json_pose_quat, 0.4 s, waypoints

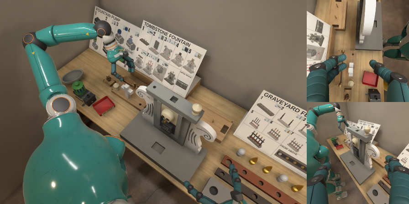R 331 -296 429, 28 84 -47, 95 -32 0, 126, tips 0 -75 145, 12 74 147, -12 74 147. L 378 309 303, 12 -41 -90, -96 -30 1, 55, tips 0 36 146, 12 -35 147, -12 -35 147. Base. Camera 107 -317 1063, 31 45 -83, 82 -57 0
{"right": {"position": [0.331, -0.296, 0.429], "rotation": [0.301, -0.695, -0.500, -0.420], "gripper": 0.126, "thumb": [0.000, -0.075, 0.145], "index": [0.012, 0.074, 0.147], "middle": [-0.012, 0.074, 0.147]}, "left": {"position": [0.378, 0.309, 0.303], "rotation": [0.133, 0.786, -0.578, 0.175], "gripper": 0.055, "thumb": [0.000, 0.036, 0.146], "index": [0.012, -0.035, 0.147], "middle": [-0.012, -0.035, 0.147]}, "base": [0.000, 0.000, 0.000]}

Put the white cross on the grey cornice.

{"right": {"index": [0.012, 0.073, 0.146]}, "left": {"position": [0.378, 0.379, 0.167], "rotation": [0.131, 0.786, -0.578, 0.174], "thumb": [0.000, 0.037, 0.146], "index": [0.012, -0.036, 0.147], "middle": [-0.012, -0.036, 0.147]}}
